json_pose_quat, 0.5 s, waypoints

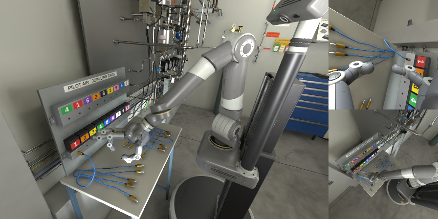R 471 379 873, 50 49 -71, 70 25 67, 39, tips 0 -32 158, 30 124 157, 0 30 160, -30 125 157. Camera 97 750 1353, 36 -82 -45, -90 -43 6
{"arm": {"position": [0.471, 0.379, 0.873], "rotation": [0.090, 0.492, 0.784, 0.368], "gripper": 0.039, "thumb": [0.000, -0.032, 0.158], "index": [0.030, 0.124, 0.157], "middle": [0.000, 0.030, 0.160], "ring": [-0.030, 0.125, 0.157]}}

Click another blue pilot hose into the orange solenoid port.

{"arm": {"position": [0.438, 0.387, 0.860], "rotation": [0.121, 0.713, 0.635, 0.272], "thumb": [0.000, -0.033, 0.158], "middle": [0.000, 0.031, 0.160]}}
